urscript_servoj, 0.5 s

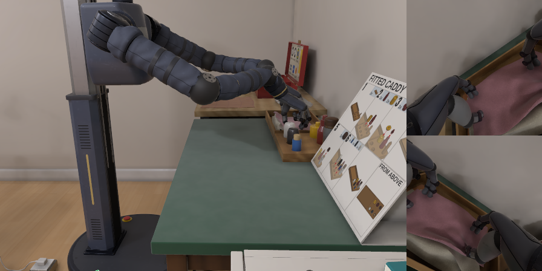R joints 58 9 -67 69 26 -66 58, 662 8 783, 1 9 -100, 100 2 1, 34, tips 15 22 124, 24 72 125, 7 72 125, -10 41 66, -22 39 59. L joints 57 33 -65 78 37 -58 50, 676 177 783, 3 -8 -100, -100 -3 -3, 35, tips 15 -22 124, 23 -72 125, 7 -72 125, -10 -41 66, -21 -39 59. Torso joints 638. Base. Camera 453 -1313 1150, -10 95 -29, 100 9 -3
servoj([1.0095, 0.1645, -1.1636, 1.2052, 0.4622, -1.1575, 1.0048]) # right
rq_move(163) # right
set_thumb([0.015, 0.022, 0.124]) # right
set_index([0.024, 0.072, 0.125]) # right
set_middle([0.007, 0.072, 0.125]) # right
set_ring([-0.010, 0.041, 0.066]) # right
set_little([-0.022, 0.039, 0.059]) # right
servoj([0.9900, 0.5718, -1.1381, 1.3607, 0.6511, -1.0147, 0.8696]) # left
rq_move(162) # left
set_thumb([0.015, -0.022, 0.124]) # left
set_index([0.023, -0.072, 0.125]) # left
set_middle([0.007, -0.072, 0.125]) # left
set_ring([-0.010, -0.041, 0.066]) # left
set_little([-0.021, -0.039, 0.059]) # left
set_torso([0.638])
set_base([0.000, 0.000, 0.0000])

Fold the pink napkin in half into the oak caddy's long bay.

servoj([1.0043, 0.1615, -1.1652, 1.1966, 0.4575, -1.1488, 1.0051]) # right
rq_move(165) # right
set_index([0.024, 0.072, 0.126]) # right
set_middle([0.006, 0.072, 0.125]) # right
set_little([-0.021, 0.040, 0.059]) # right
servoj([0.9884, 0.5708, -1.1382, 1.3584, 0.6496, -1.0121, 0.8695]) # left
set_index([0.024, -0.071, 0.125]) # left
set_base([0.000, 0.000, -0.0004])
